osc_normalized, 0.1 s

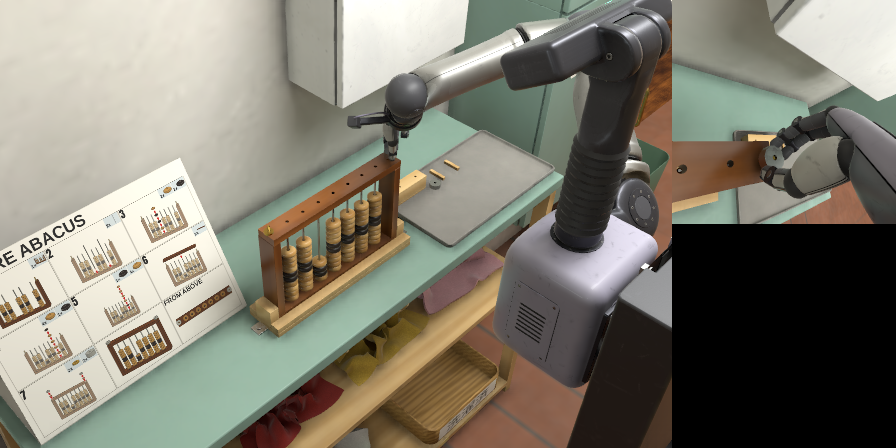R 488 -127 228, -1 1 -100, 70 -72 -1, 17, tips 12 26 104, 20 56 105, 5 54 105, -8 36 47. Base. Camera -277 762 1086, 54 -52 -66, -70 -71 0

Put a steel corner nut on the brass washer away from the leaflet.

[0.003, 0.002, 0.001, -0.002, 0.000, -0.254, 0.95, 0.000, -0.013, 0.003, 0.000, 0.000, 0.000, 0.000, 0.000, 0.000, 0.000, 0.000, 0.000, 0.000, 0.000, 0.000]
